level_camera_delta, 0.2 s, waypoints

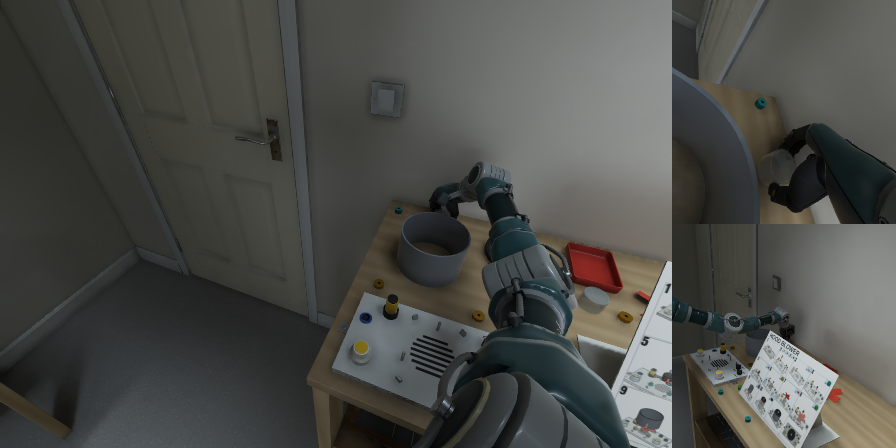R 307 583 721, 11 99 8, -38 -3 92, 42, tips 15 19 124, 24 78 125, 6 76 125, -10 41 61, -21 40 55. Base. Head -46 40. Camera 1492, 0 65 76, 100 0 0

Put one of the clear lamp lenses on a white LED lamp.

R500500500500500500485t501519496i499487498m500492498r500500498l500500499
